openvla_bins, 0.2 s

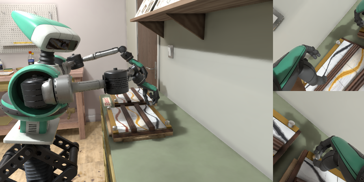R 83 67 1278, 5 97 23, 97 -10 20, 15, tips 15 31 124, 24 60 126, 6 62 126, -10 41 61, -21 40 55. L 12 -87 1501, 2 97 26, -99 -1 11, 65, tips 15 -7 124, 24 -87 125, 6 -87 125, -10 -40 66, -21 -40 59. Base. Camera 463, -2 -97 -25

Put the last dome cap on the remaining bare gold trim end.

128 129 128 128 128 128 0 128 128 128 128 128 128 128 128 128 128 128 129 128 128 128 128 128 128 128 128 128 174 128 128 128 128 128 128 128 128 128 128 128 128 128 128 128 128 128 128
